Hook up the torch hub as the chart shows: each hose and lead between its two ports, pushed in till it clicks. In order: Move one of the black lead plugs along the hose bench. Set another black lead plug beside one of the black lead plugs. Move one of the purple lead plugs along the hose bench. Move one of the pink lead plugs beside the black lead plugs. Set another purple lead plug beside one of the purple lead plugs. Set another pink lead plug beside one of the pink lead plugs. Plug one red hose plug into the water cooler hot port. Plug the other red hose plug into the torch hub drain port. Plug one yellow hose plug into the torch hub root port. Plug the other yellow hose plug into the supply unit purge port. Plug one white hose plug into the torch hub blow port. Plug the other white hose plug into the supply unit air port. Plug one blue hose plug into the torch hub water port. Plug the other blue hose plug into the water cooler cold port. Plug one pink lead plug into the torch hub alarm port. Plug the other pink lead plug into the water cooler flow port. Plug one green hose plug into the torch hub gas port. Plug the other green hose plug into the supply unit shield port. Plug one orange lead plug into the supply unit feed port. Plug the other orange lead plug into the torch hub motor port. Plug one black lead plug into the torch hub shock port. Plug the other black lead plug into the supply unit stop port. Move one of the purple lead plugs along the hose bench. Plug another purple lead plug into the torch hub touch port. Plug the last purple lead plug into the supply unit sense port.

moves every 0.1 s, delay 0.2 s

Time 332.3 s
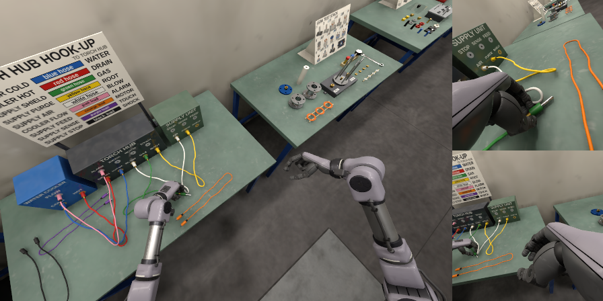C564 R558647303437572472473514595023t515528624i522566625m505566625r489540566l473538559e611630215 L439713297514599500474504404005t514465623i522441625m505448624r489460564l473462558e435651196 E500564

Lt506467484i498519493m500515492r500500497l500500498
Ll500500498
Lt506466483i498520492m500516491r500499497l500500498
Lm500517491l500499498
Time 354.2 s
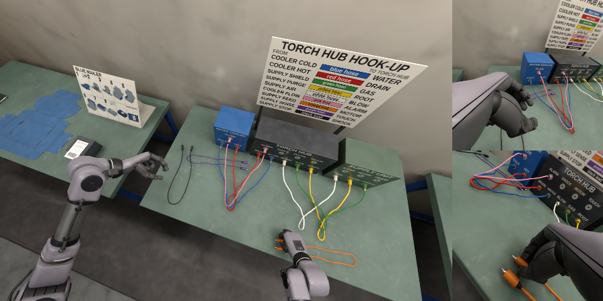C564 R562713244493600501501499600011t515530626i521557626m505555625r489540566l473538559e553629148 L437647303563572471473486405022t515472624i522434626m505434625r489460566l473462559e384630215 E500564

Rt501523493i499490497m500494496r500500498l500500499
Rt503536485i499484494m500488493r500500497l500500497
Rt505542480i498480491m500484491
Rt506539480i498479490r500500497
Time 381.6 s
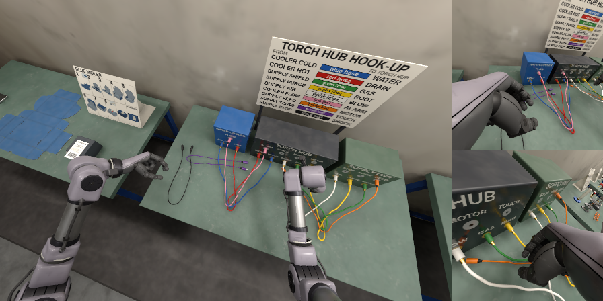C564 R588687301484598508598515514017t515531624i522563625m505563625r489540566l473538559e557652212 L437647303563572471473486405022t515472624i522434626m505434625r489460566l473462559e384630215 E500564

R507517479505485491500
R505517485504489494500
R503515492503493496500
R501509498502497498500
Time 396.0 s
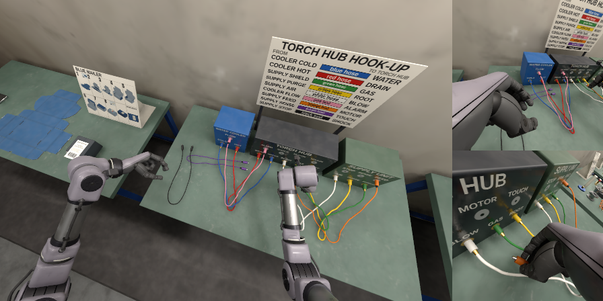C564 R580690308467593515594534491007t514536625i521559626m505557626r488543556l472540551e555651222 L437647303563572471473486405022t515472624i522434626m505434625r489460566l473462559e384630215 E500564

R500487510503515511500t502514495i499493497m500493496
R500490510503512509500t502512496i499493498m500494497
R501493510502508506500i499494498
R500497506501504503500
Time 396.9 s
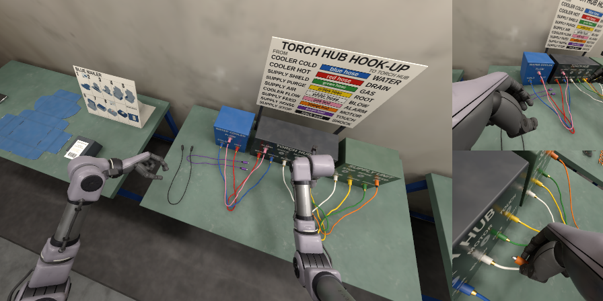C564 R580684313458586529582550473007t514536625i521559626m505557626r488543556l472540551e563649228 L437647303563572471473486405022t515472624i522434626m505434625r489460566l473462559e384630215 E500564

R508497520495501502500
R508498522495501501500
R507499521497500501500
R506499519498500501500
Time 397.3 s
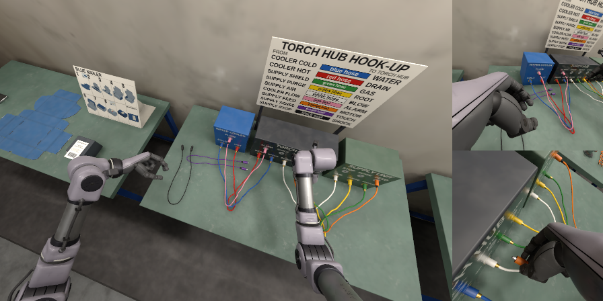C564 R582684319456586524581550469007t514536625i521559626m505557626r488543556l472540551e565646238 L437647303563572471473486405022t515472624i522434626m505434625r489460566l473462559e384630215 E500564

R505500514
R504500511
R503500508
R502499506501500499500
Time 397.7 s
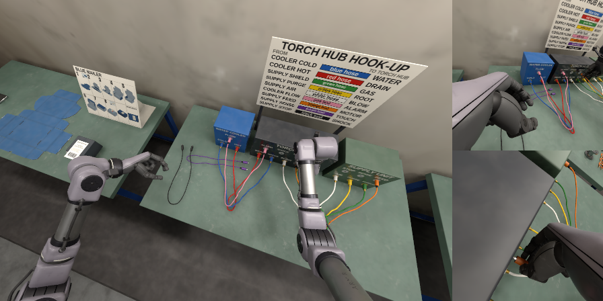C564 R584683327455586522580550468007t514536625i521559626m505557626r488543556l472540551e566643246 L437647303563572471473486405022t515472624i522434626m505434625r489460566l473462559e384630215 E500564

R501499504
hold
Rt502515495i499492497m500493497
Rt503516494m500492496
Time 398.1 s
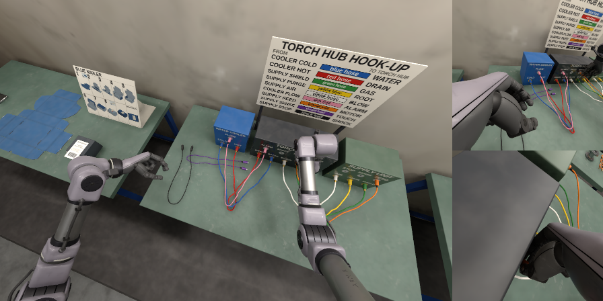C564 R585683328455587522581550468007t514536625i521559626m505558626r488543556l472540551e566642247 L437647303563572471473485405022t515472624i522434626m505434625r489460566l473462559e384630215 E500564

Rt503520493i499490497m500490496
R500498504t505531486i499484494m500485492r500499501l500499501
R501498506501500500500t506537481i498480492m500481490r500500501l500500501
R501497507i498480491
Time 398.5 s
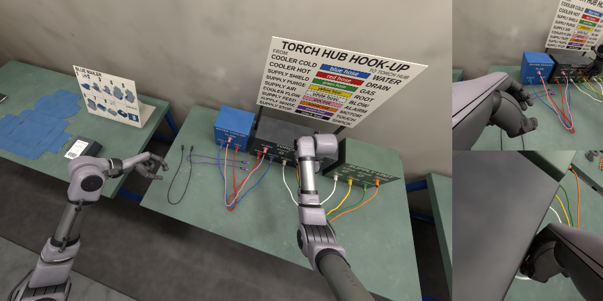C564 R585683329455587522581550468006t513537624i521558626m505558626r488543556l472540551e566642247 L437647303563572471473485405022t515472624i522434626m505434625r489460566l473462559e384630215 E500564

R501497507502500500500t507536481m500480489r500500499
R501496508r500500499l500500499
R500496508502500499500t508535481
R500495509
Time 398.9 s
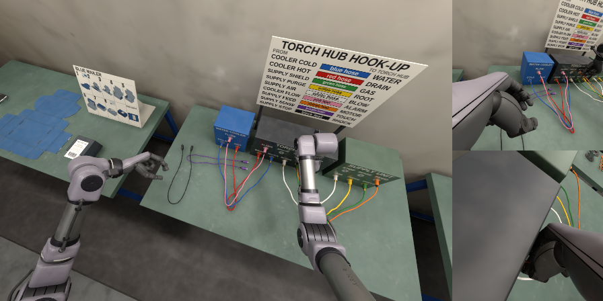C564 R586683329455587522581550468005t512538624i521558626m505558626r488543556l472540551e566641248 L437647303563572471473485405022t515472624i522434626m505434625r489460566l473462559e384630215 E500564

R499495509
hold
hold
hold
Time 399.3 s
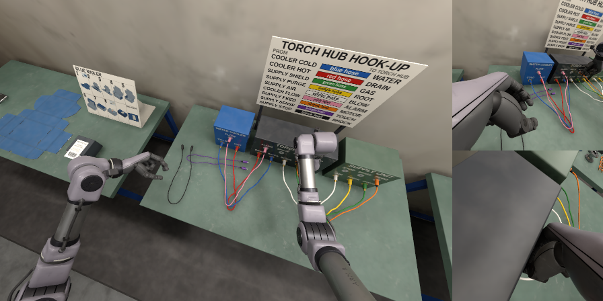C564 R586683330456587522581549468005t513539624i521559626m505558626r488543556l472540551e566641249 L437647303563572471473485405022t515472624i522434626m505434625r489460566l473462559e384630215 E500564

hold
R500499503501500501500t504518493i499489496m500489495 L498498501498498500500
R501502500500500501500t500499500i500499500m500499500 L495497500495497501500
Ri500501500m500501500 L490495499492494502500
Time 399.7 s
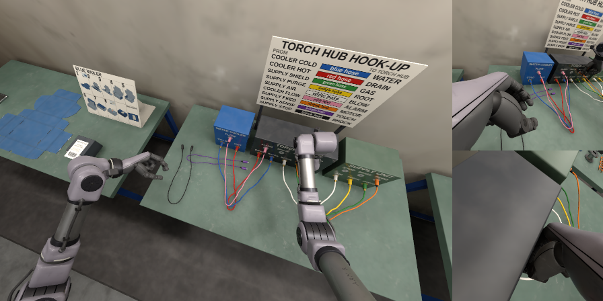C564 R586683330455587522581550468006t514538624i521559626m505558626r488543556l472540551e566641249 L436647302563572471475483405022t515472624i522434626m505434625r489460566l473462559e384629215 E500564

R501500500 L487494498489492502500
R500499499500500500500t500501500i500501500m500501500 L485494496487490502500
R501496497i500501500m500501500 L485495496487489503500
R501488488500498500500t500496499i500505499m500505499 L484496495486489503500
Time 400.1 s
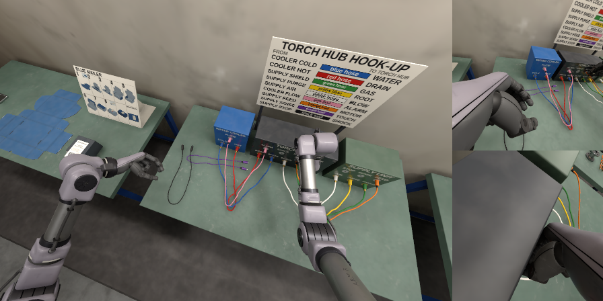C564 R586683330455587522581550468010t513535624i522561626m505560626r488543556l472540551e567641248 L432645301565569468485470406022t515472624i522434626m505434625r489460566l473462559e378624215 E500564

R500481478501495499500t501492499i501506499m500507499r500498505l500499504 L483497496486488503500
R497479475503489497500t501493500m500505499r500497506l501497505 L482497496486487504500
R493481478505482496500i500502500m500502500r500497507l501498506 L482498495486486505500
R492483486507478496500t501498501r500499506l500499505 L481499495486485506500
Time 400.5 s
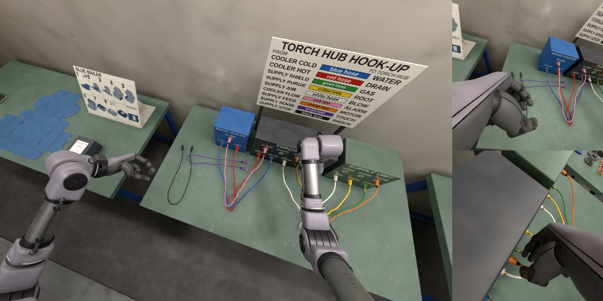C564 R586676322456587520584548476021t514530624i522566625m505566625r489541560l473539554e568644241 L425643299568565466504451413022t515472624i522434626m505434625r489460566l473462559e373617215 E500564

R491486494507477496500i500499500 L480501494486484506500
R492487499507477496500l500500502 L479502494487483506500
R491488500508476497500l500500501 L478503494487482506500
R490490497509477498500 L477505493487482507500
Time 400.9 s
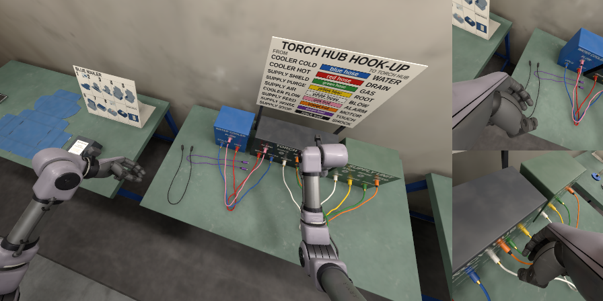C564 R582670319456588515590543509023t515528625i522566625m505566625r489540565l473538559e567647234 L416643297570564469528436428022t515472624i522434626m505434625r489460566l473462559e368610214 E500564

R490490495509477499500 L477506493487482507500
R490490494509477500500 L475507493487481508500
R491490494509478500500 L475508492488481508500
R490490494509478501500 L475510491489481509500
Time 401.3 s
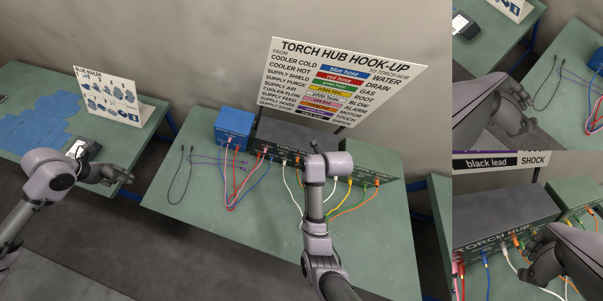C564 R578665317453588510581538544023t515528625i522566625m505566625r489540566l473538559e570649226 L406646295571566476551428452022t515472624i522434626m505434625r489460566l473462559e364604213 E500564

R490491493508478502500 L474510491490481509500
R491491493508478503500 L474511490490481509500
R491491494508478504500 L474511490491482509500
R490491494508478505500 L474511490492482510500
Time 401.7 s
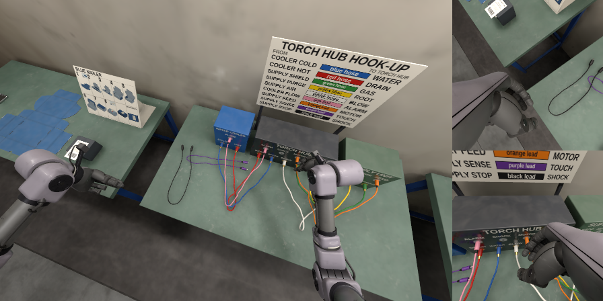C564 R573661313449586504558531575023t515528625i522566625m505566625r489540566l473538559e579648218 L394651291567573486571431485022t515472624i522434626m505434625r489460566l473462559e362599211 E500564

R490490494508478505500 L473511489492482510500
R491490493507479506500 L473512488493483510500
R491490494507479507500 L473512488493483510500
R490490494506479507500 L473512487494483511500
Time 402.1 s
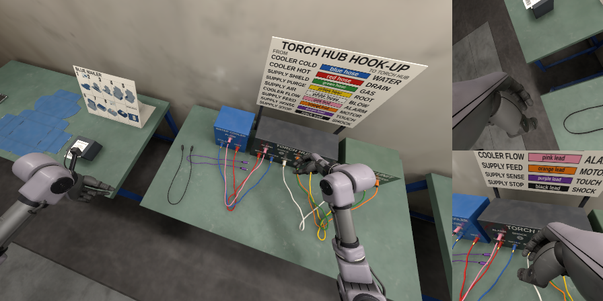C564 R568657310443582496529525592023t515528625i522566625m505566625r489540566l473538559e594642213 L382656286558581495581442512022t515472624i522434626m505434625r489460566l473462559e361596209 E500564

R489490494505479507500 L473512487495484511500
R488489493504479508500 L472511486495484511500
R489488493504480508500 L473512485495484511500
R489488493503482507500 L473512485496485511500
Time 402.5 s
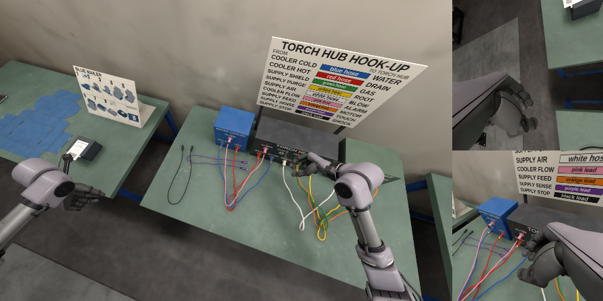C564 R563652307438577483496519598023t515528625i522566625m505566625r489540566l473538559e606634212 L370662281546589501583457536022t515472624i522434626m505434625r489460566l473462559e361596207 E500564

R488489493502484507500 L471513483497486511500
R490491495501489505500 L470512482497486512500
R494494496500493503500 L471511481497486513500
R497496498500496502500 L471512480497486513500
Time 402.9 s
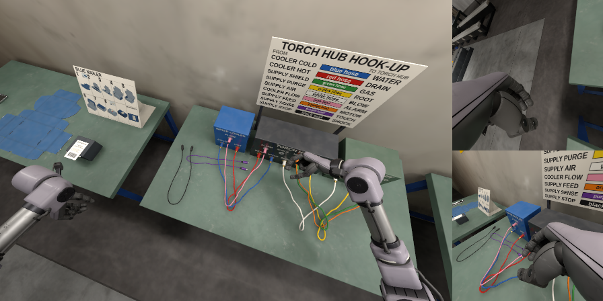C564 R558648303437573473475515596023t515528625i522566625m505566625r489540566l473538559e611630215 L357667274530595505579473555022t515472624i522434626m505434625r489460566l473462559e360594205 E500564

L470511479497487513500
L469511477498487514500
L470510476498488514500
L471509476498490513500
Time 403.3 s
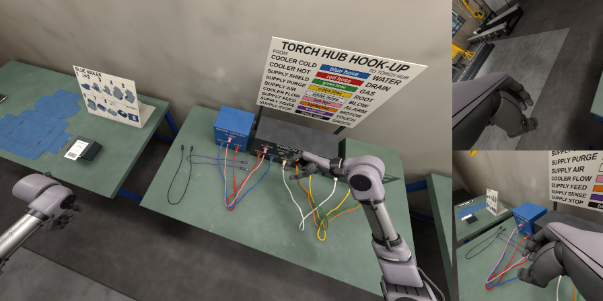C564 R558647303437572471473514595023t515528625i522566625m505566625r489540566l473538559e611630215 L345671266513599505572487569022t515472624i522434626m505434625r489460566l473462559e361595202 E500564

L475508478498492511500
L482505484499494509500
L488503489500496506500
L494501494500498503500
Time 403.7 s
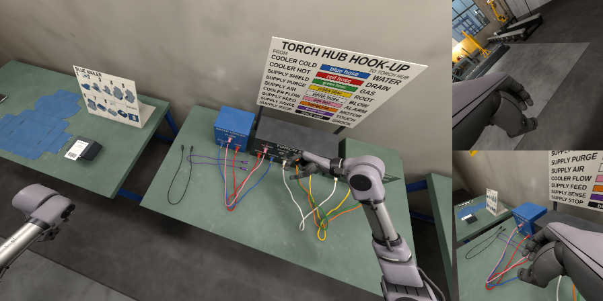C564 R558647303437572471473515595023t515528625i522566625m505566625r489540566l473538559e611630215 L333675257495600503563501578022t515472624i522434626m505434625r489460566l473462559e361596200 E500564

hold
L500500500
hold
hold
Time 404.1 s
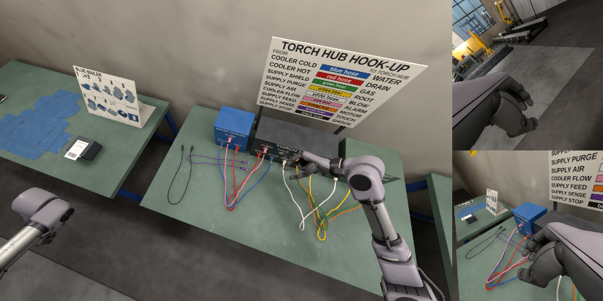C564 R558647303437572471473515595023t515528625i522566625m505566625r489540566l473538559e611630215 L332675256493600503562502578022t515472624i522434626m505434625r489460566l473462559e361594199 E500564

B499500495
B497501487
B495502477
B493502467
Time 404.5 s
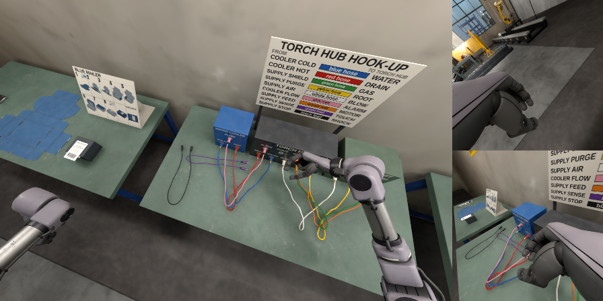C564 R558647303437572471473514595023t515528625i522566625m505566625r489540566l473538559e611630215 L332675256493600503562502578022t515472624i522434626m505434625r489460566l473462559e361595199 E500564

B492503458
B490504450
B488504443
B487504436
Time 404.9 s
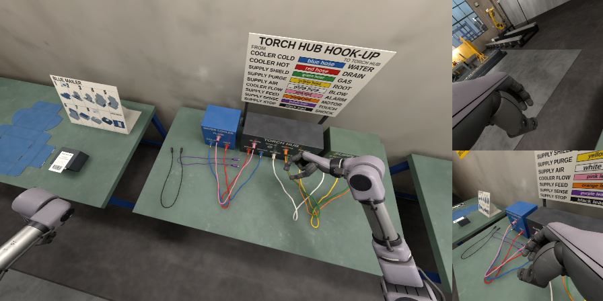C564 R558647303437572471473514595023t515528625i522566625m505566625r489540566l473538559e611630215 L332675256493600503562502578022t515472624i522434626m505434625r489460566l473462559e361595199 E500564

B486505430
B484506424
B484506421
B484506420
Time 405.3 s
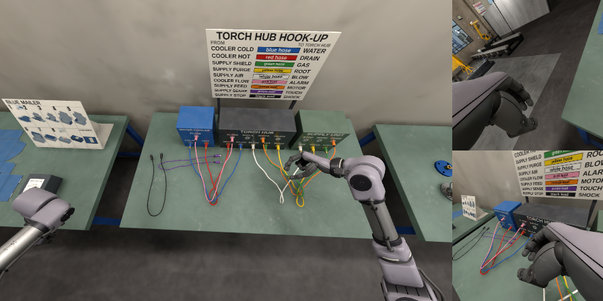C564 R558647303437572471473514595023t515528625i522566625m505566625r489540566l473538559e611630215 L332675256493600503562502578022t515472624i522434626m505434625r489460566l473462559e361595199 E500564

B483507418
B483507417
B483506416
B484506418
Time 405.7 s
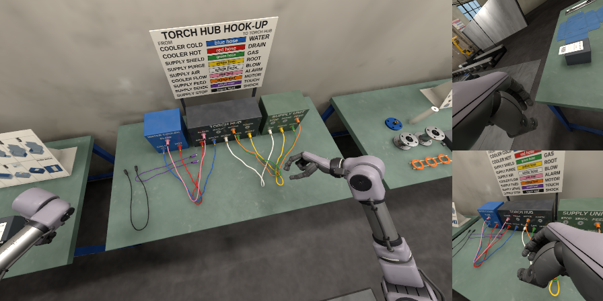C564 R558647303437572471473514595023t515528625i522566625m505566625r489540566l473538559e611630220 L332675256493600503562502578022t515472624i522434626m505434625r489460566l473462559e361595196 E500564

B484506424
B485506428
B486505433
B488504438
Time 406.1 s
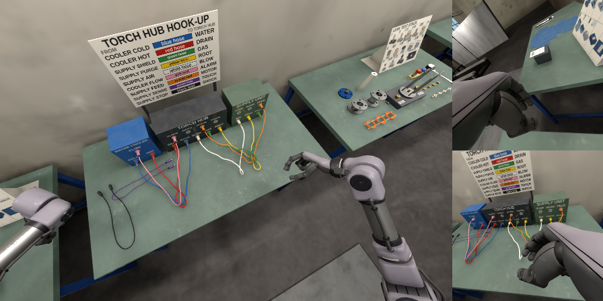C564 R558647303437572471473514595023t515528625i522566625m505566625r489540566l473538559e611630215 L332675256493600503562502578022t515472624i522434626m505434625r489460566l473462559e361595199 E500564

R500500500 B489504446
B491503454
B492503462
B494502471
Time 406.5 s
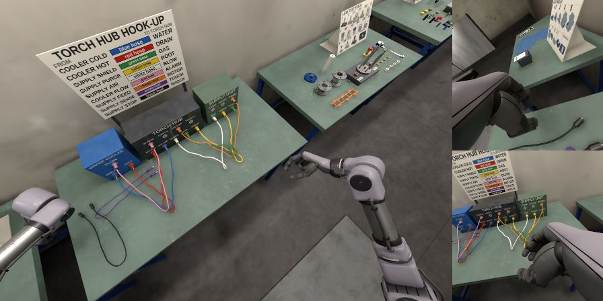C564 R558647303437572471473514595023t515528625i522566625m505566625r489540566l473538559e611630215 L332675256493600503562502578022t515472624i522434626m505434625r489460566l473462559e361595199 E500564

B496501481
B498500491
hold
hold
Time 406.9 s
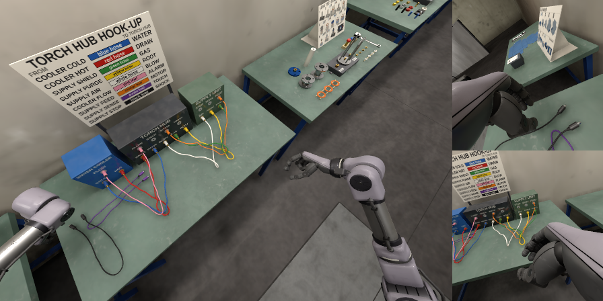C564 R558647303437572471473514595023t515528625i522566625m505566625r489540566l473538559e611630215 L332675256493600503562502578022t515472624i522434626m505434625r489460566l473462559e361595199 E500564

hold
hold
L497506504
L493514508
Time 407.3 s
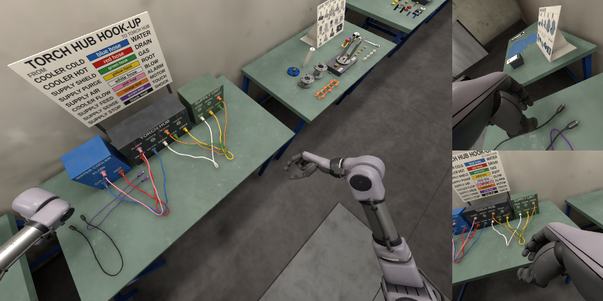C564 R558647303437572471473515595023t515528625i522566625m505566625r489540566l473538559e611630215 L332675256493600503562502578022t515472624i522434626m505434625r489460566l473462559e361595199 E500564

L492532512
L489545515
L491551516500501501500
L492548515
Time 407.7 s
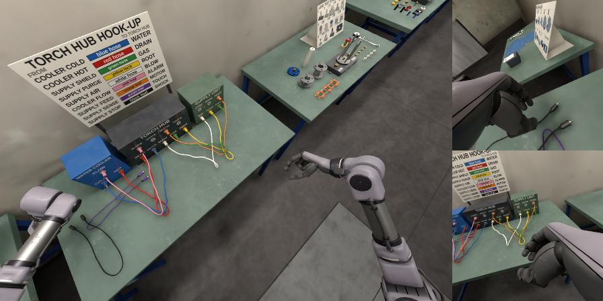C564 R558647303437572471473515595023t515528625i522566625m505566625r489540566l473538559e611630215 L328687261495600503562501579022t515472624i522434626m505434625r489460566l473462559e375621204 E500564

L495538510
L498526505500501501500
L499514502
hold
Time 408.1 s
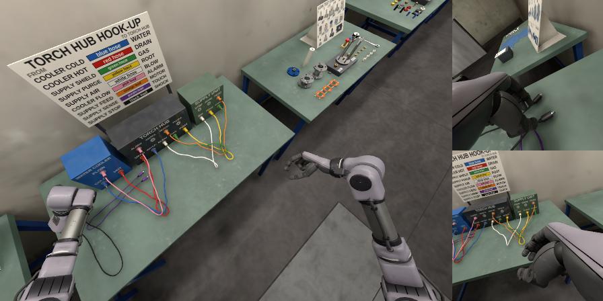C564 R558647303437572471473515595023t515528625i522566625m505566625r489540566l473538559e611630215 L326704265494600503563501578022t515472624i522434626m505434625r489460566l473462559e387632216 E500564

hold
hold
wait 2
L498506502500497500500
L497513503500495500500
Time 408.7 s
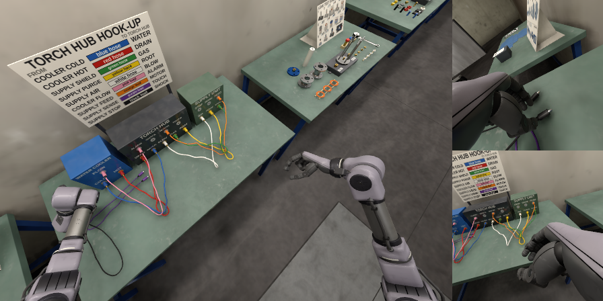C564 R558647303437572471473515595023t515528625i522566625m505566625r489540566l473538559e611630215 L326704265494600503563502578022t515472624i522434626m505434625r489460566l473462559e388633217 E500564

L497517505500494500500
L498519504500494501500
L499515503500496501500
L501510501
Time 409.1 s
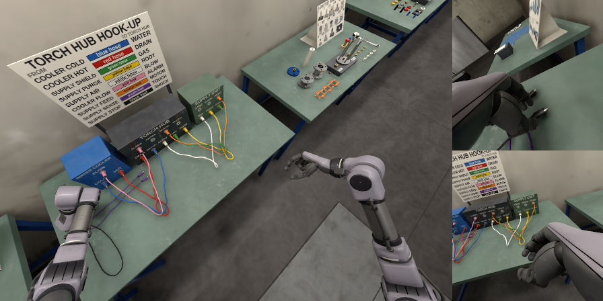C564 R558647303437572471473515595023t515528625i522566625m505566625r489540566l473538559e611630215 L324711267493600503556501583022t515472624i522434626m505434625r489460566l473462559e392634228 E500564

L500506499
L500502500
hold
hold
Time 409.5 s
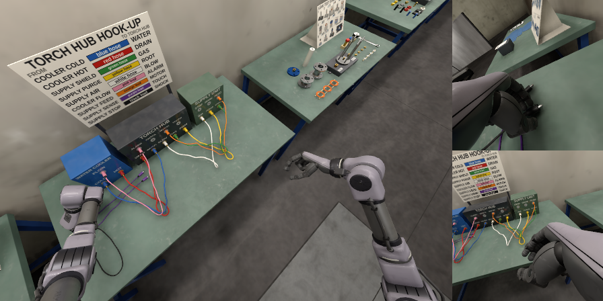C564 R558647303437572471473515595023t515528625i522566625m505566625r489540566l473538559e611630215 L324713267493600503555502583022t514472624i522434626m505435625r489460566l473462559e394634231 E500564

Lt501498501i500504500m500503501
Lt501496501i499506500m500504501
Lt501495500i499506500m500505500
Lt501493500i499506500m500506500
Lt500493500i499506500m500506500
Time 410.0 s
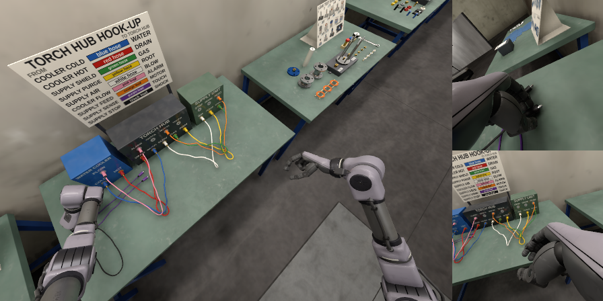C564 R558647303437572471473515595023t515528625i522566625m505566625r489540566l473538559e611630215 L324713267493600503556502583017t514470625i522438626m505437626r489460566l473462559e394634231 E500564

Li499507500m500505500
Lt501491497i500505498m500503498
Lt503476491i499511495m500509495r500500497l500500498
Lt505464482i499516491m500514491
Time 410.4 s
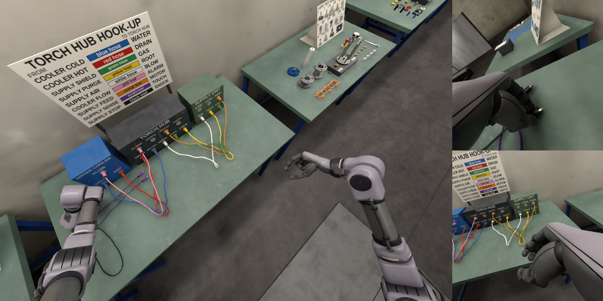C564 R558647303437572471473515595023t515528625i522566625m505566625r489540566l473538559e611630215 L324713267493600503556502583010t514468626i521444626m505442626r489460566l473462559e394634231 E500564

L501497498t504467485i499516493m500513493r500500497l500500497
L503487496t504473488i499514494m500511494r500500497
L509476495501501500500t503479492i499512496m500509496r500500497l500500498
L518469493502503500500t503485495i499509497m500506498r500500497l500500498
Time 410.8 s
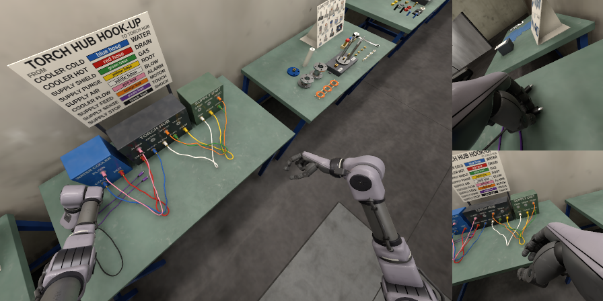C564 R558647303437572471473515595023t515528625i522566625m505566625r489540566l473538559e611630215 L325712267493600503555502583007t514464624i521443625m505443625r489460563l473462557e392634228 E500564

L527467492503506499500i499510496m500507497r500500497l500500498
L537467494505509498500t502484494l500499498
L545470499506511498500t502483494r500499497l500499498
L550475506506512498500m500506497l500499498
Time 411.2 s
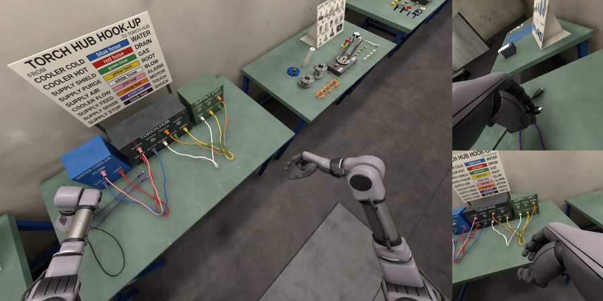C564 R558647303437572471473515595023t515528625i522566625m505566625r489540566l473538559e611630215 L335697264493599508562498579008t515465625i521443625m505442625r489460559l473462554e385631206 E500564

L550480513506513497500t502484495i499509497l500499498
L548485521507513496500r500499499
L545488527507513496500r500498499l500499499
L544491533507512496500t502485495l500499499
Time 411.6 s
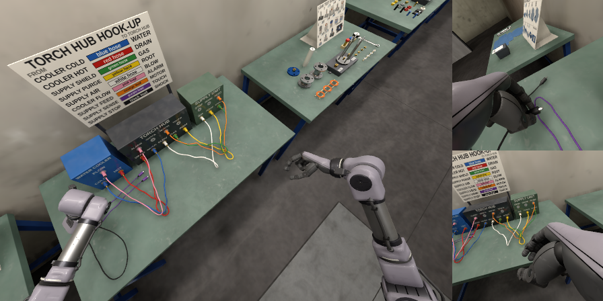C564 R558647303437572471473515595023t515528625i522566625m505566625r489540566l473538559e611630215 L356689269498598518575489565008t515466625i521443626m505442625r488459556l472461552e386631196 E500564

L543492536507510495500t502489497i499507498m500503499
L542494539507508494500
L541495542506506493500
L541496544505502493500
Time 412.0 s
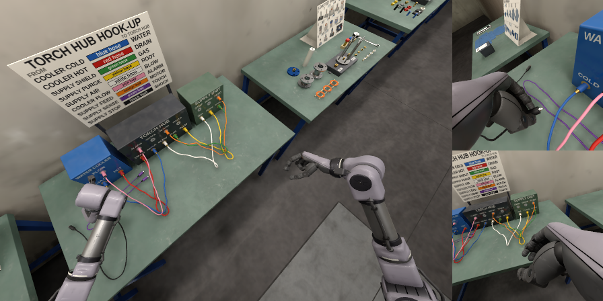C564 R558647303437572471473515595023t515528625i522566625m505566625r489540566l473538559e611630215 L375685285508596528583478552008t515466625i521443626m505442625r488457556l472460551e401642203 E500564

L540495545504500493500
L540496546504497492500
L539496547504495492500
L537495546503493493500
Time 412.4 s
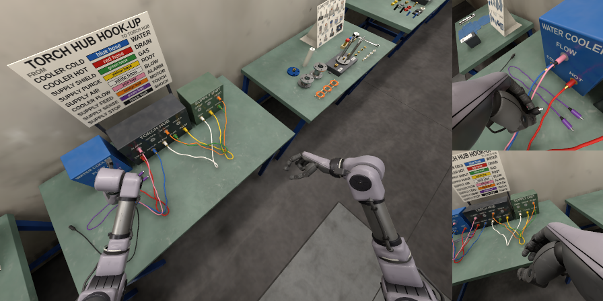C564 R558647303437572471473515595023t515528625i522566625m505566625r489540566l473538559e611630215 L390683302517593533581468549008t515466625i521443626m505442625r488457556l472460551e419648222 E500564

L537494546502493493500
L537493546502493493500
L535494547503494494500
L528499546503496495500t502488496m500504498
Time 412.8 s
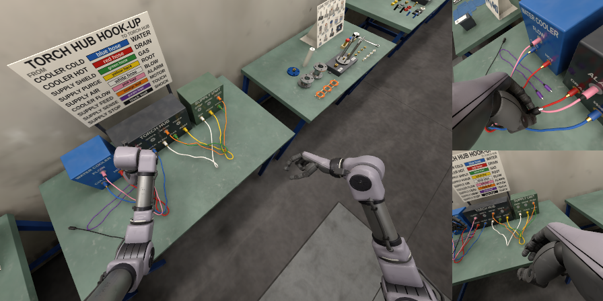C564 R558647303437572471473515595023t515528625i522566625m505566625r489540566l473538559e611630215 L408681324524589539571456556008t515466625i521443626m505442625r488457556l472460551e433645242 E500564

L518506541502498496500t502487496i499508497m500505498
L506511529t502486495
L499512518501499499500t502485495i499509497m500506498
L497509507
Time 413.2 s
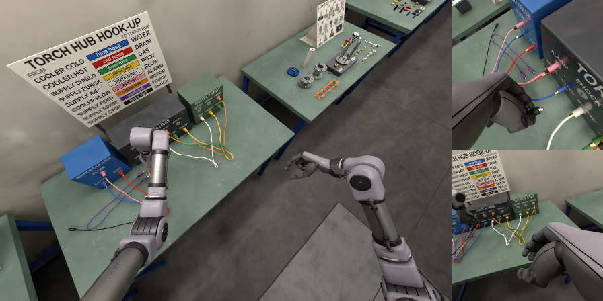C564 R558647303437572471473514595023t515528625i522566625m505566625r489540566l473538559e611630215 L417682341528586542566451557008t515466625i521443626m505442625r488457556l472460551e439637256 E500564

L498503502501500500500
Li499509496
hold
hold
